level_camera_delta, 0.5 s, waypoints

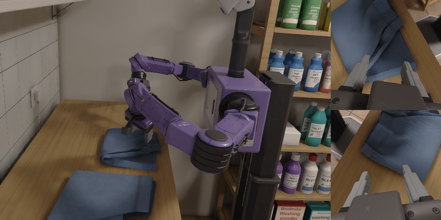R -76 488 1394, 13 85 -52, -73 -27 -63, 62. L -52 488 1086, 5 84 54, 82 28 -50, 62. Base. Camera 1492, 3 34 94, 100 -8 0

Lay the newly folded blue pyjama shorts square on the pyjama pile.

R479483499527539493506 L481483475474462488506 B500500500
